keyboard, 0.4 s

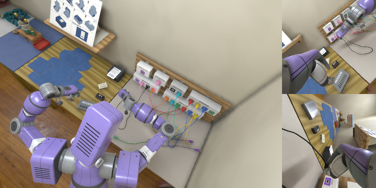R 3 1101 641, 37 72 58, -84 -1 54, 4, tips 15 33 124, 17 58 126, 7 45 63, -10 43 56. L -335 987 523, 1 100 0, -66 1 -75, 15, tips 15 -25 124, 15 -68 125, 6 -43 75, -10 -40 67. Base. Camera 1251, 9 86 50, 99 -10 0

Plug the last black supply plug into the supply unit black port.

R> d74 r42 s38 q1 x4 thumb 1 8 -4 index 1 -7 -5
